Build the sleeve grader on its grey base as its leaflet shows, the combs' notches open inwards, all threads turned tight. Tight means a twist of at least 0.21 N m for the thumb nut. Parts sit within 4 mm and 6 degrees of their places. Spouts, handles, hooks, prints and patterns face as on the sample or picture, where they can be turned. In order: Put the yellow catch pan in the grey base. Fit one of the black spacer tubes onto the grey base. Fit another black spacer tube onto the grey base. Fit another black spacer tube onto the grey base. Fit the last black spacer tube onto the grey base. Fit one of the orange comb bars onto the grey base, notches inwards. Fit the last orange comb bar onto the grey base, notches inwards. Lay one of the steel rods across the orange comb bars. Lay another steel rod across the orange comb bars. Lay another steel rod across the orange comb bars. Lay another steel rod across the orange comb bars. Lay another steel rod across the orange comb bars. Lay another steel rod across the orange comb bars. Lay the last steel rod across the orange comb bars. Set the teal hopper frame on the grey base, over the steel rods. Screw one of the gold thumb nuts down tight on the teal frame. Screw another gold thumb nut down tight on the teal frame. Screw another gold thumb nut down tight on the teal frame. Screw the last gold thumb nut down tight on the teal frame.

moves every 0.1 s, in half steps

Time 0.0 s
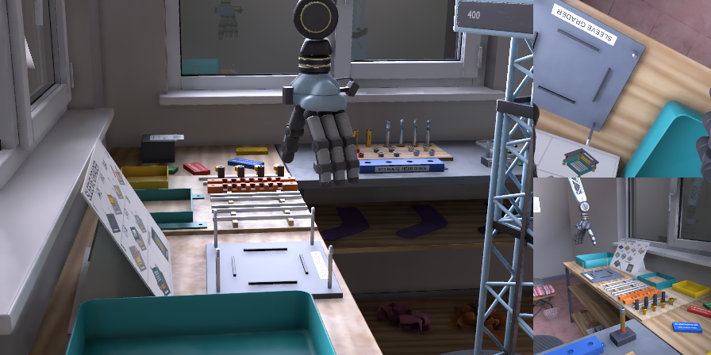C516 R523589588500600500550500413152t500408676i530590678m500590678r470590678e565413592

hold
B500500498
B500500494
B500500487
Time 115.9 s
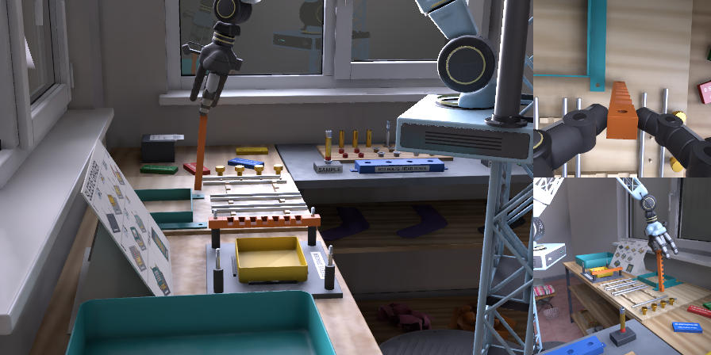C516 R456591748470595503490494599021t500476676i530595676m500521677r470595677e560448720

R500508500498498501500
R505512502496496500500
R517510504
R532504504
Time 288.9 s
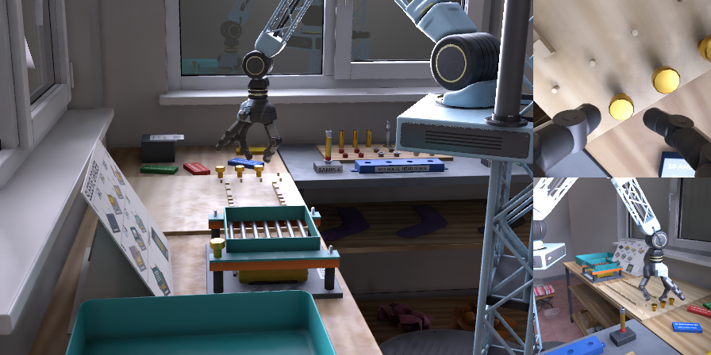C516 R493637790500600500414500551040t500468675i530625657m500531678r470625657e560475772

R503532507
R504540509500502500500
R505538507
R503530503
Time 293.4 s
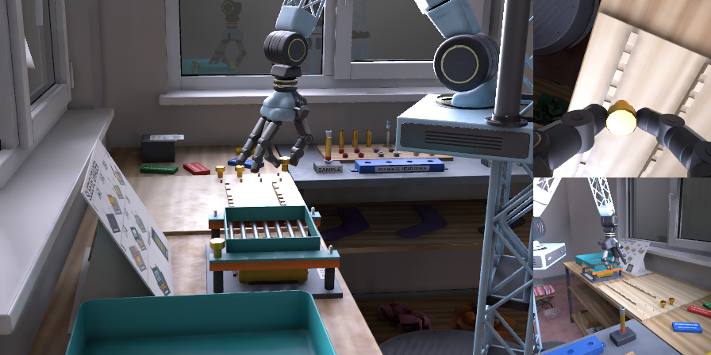C516 R512615693500600501411500454024t500475676i530595676m500522677r470608670e564448728

R528500366497460499500e470506454
R526500367497460499500e469508450
R524500363497460499500e467512444
R525498365497460499500e466514443
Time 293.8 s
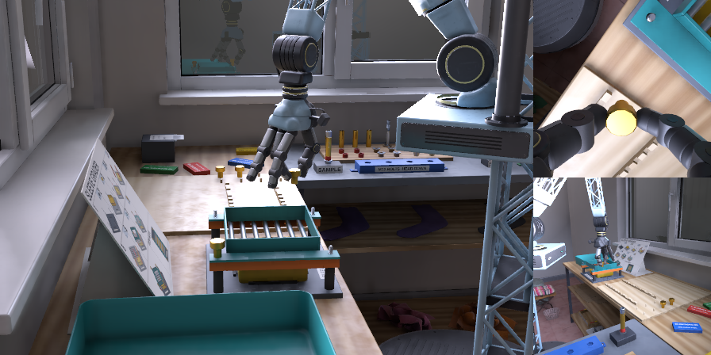C516 R517615666500600500428500431024t500475676i530595676m500522677r470608670e557449717

R526500367500460500500e463516441
R527500364500460500500e461520440
R525500365498460501500
R525498365497460499500
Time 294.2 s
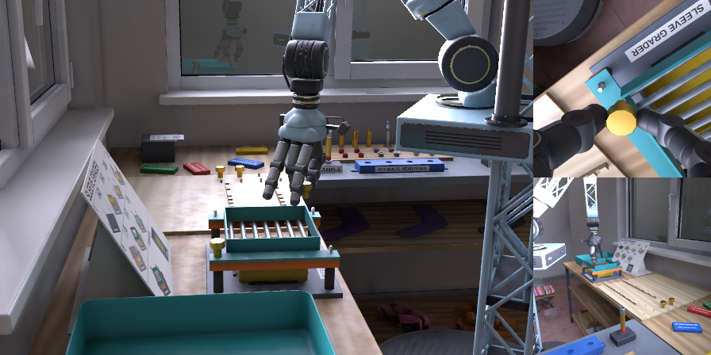C516 R523616638500600501450501413024t500475676i530595676m500522677r470608670e550453704

R525498365497460499500
R525500365498460501500
R525500365498460501500
R527498364498460501500e460544428
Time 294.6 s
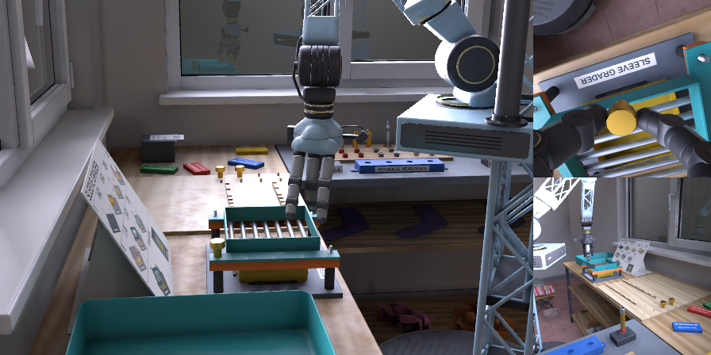C516 R528615610500600501477501403024t500475676i530595676m500522677r470608670e542459689

R525500371500462500500
R522506383500464500500
R518512411498472501500
R512520443497484499500
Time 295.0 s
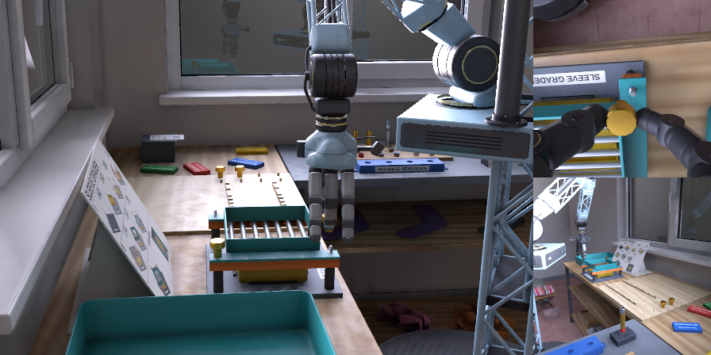C516 R532617589500600501499501400024t500475676i530595676m500522677r470608670e535469675

R505518474498492501500
hold
R500500500498500501500
R501498502
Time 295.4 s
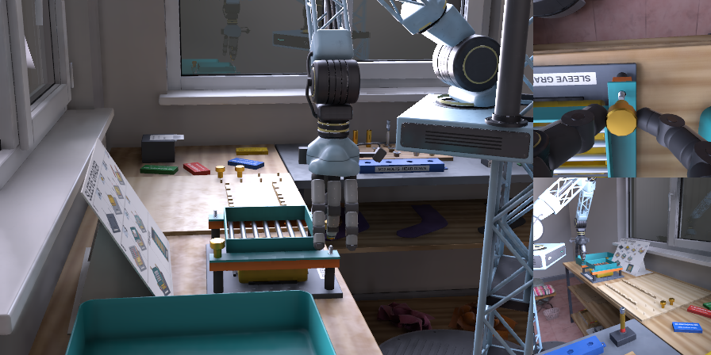C516 R532619587500600500501500400024t500475676i530595676m500522677r470608670e533471671

hold
hold
R501504502
R501508502
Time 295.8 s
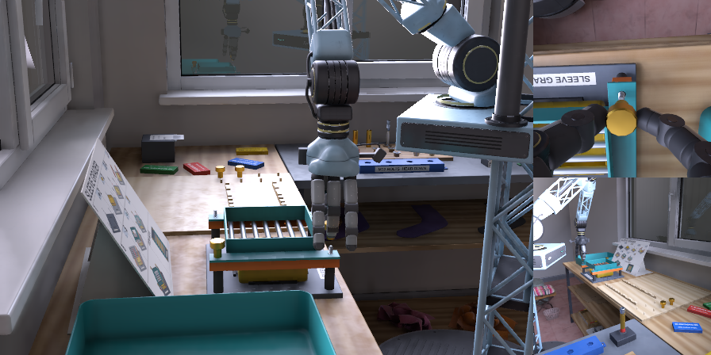C516 R532620587500600500501500400024t500475676i530595676m500522677r470608670e533471671

R502512499
R502512499
R503512501
R501510502
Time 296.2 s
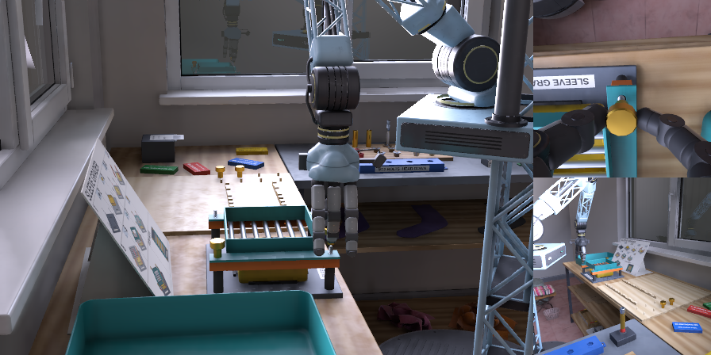C516 R533623587500600500501500400024t500475676i530595676m500522677r470608670e533472670

R500510500
R500512500
R500512500
R501510502
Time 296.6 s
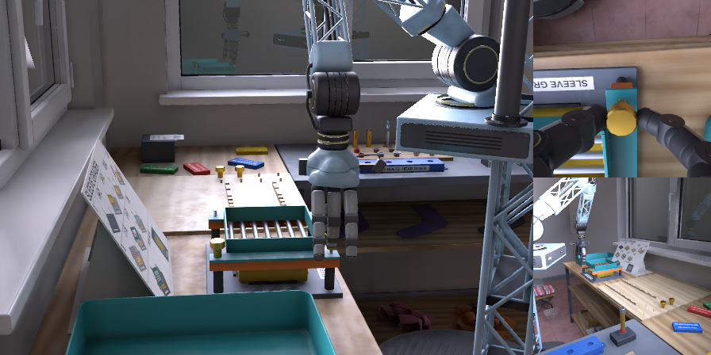C516 R533625587500600500501500400024t500475676i530595676m500522677r470608670e532474669

R500510500
R500512500
R500512500
R500498500
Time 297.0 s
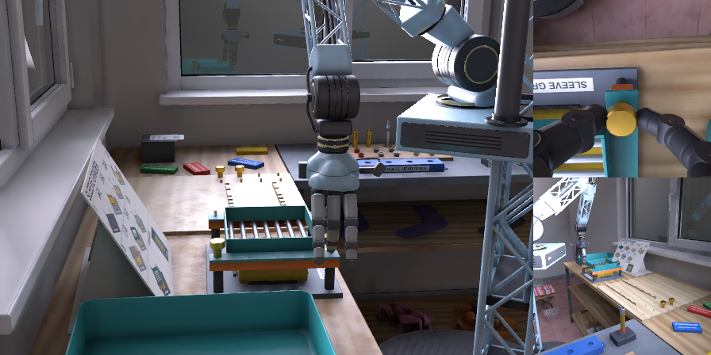C516 R533627587500600500501500400024t500475675i530595676m500522677r470608670e531475668

hold
hold
hold
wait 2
R500500500501538502500
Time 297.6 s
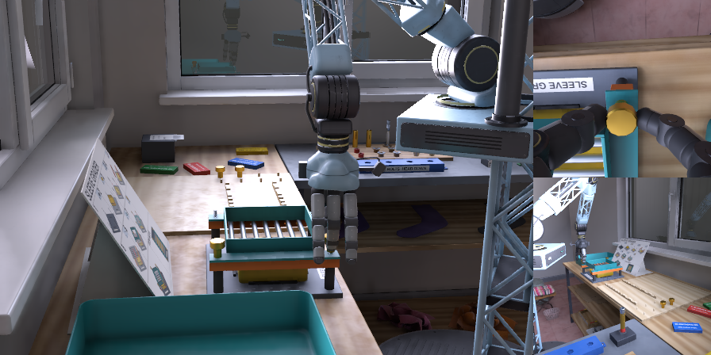C516 R532626587500600500501500400024t500475675i530595676m500522677r470608670e532474668

R500500500503578501500
R500498500501600502500
R500500500500602500500e537474470
R500498500500604500500
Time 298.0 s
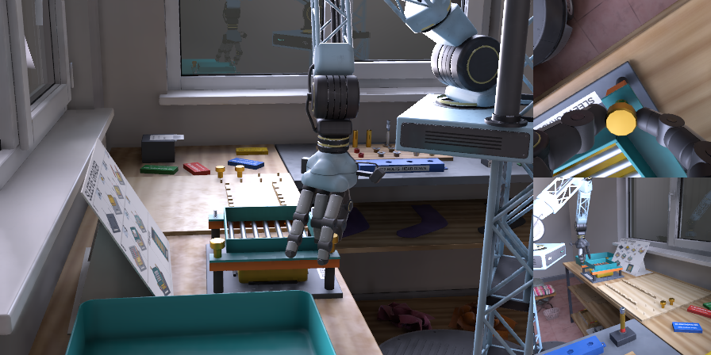C516 R532626587500600501443501418024t500475675i530595676m500522677r470608670e539469662

R500500500500606500500
R499498498501590502500
R499498498501550502500
hold
